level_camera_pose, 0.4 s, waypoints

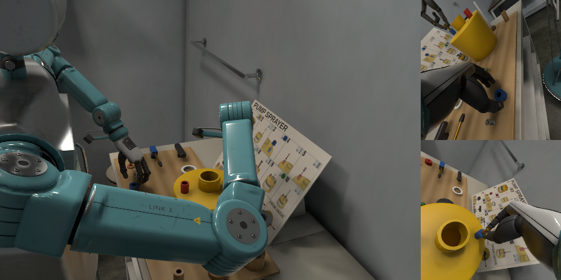R 84 484 769, 1 100 3, 27 -3 96, 0, tips 15 39 125, 16 59 126, 6 44 68. L -224 640 926, 0 100 0, -87 0 49, 47, tips 15 -16 124, 24 -78 126, 6 -78 125. Base. Camera 696, 2 47 88, 100 -5 0
R521621442501600503527497596000t500500500i500500500m500500500 L444660481500600500413500549047t500500500i500500500m500500500 B500500500

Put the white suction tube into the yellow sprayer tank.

R521621442501600503527497596003t500495500i499504500 L444660481500600500413500549048t500501500
